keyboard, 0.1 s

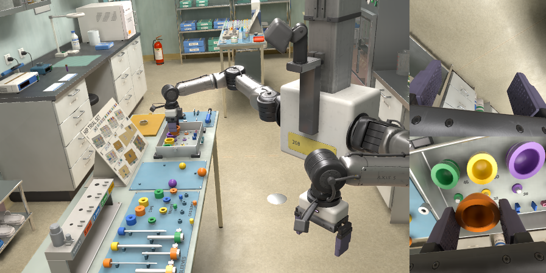R -211 748 1778, 0 100 0, 9 0 100, 57. L 218 600 719, 0 100 0, -63 0 78, 94. Base. Camera 864, -3 42 91, 100 8 0

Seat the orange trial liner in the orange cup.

R> a3 w24 x10
